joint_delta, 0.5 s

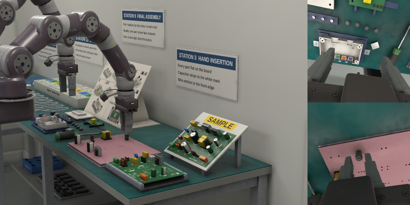R joints -17 54 19 68 0 39 18, 527 -42 47, 0 0 -100, 0 -100 0, 26. L joints 16 27 13 109 0 30 -16, 418 291 154, 0 0 -100, 0 -100 0, 94. Torso joints 765. Base. Camera -356 -1762 555, 49 84 -21, 86 -51 -1

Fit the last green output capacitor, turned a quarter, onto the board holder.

R501531504482500484500500 B500500500
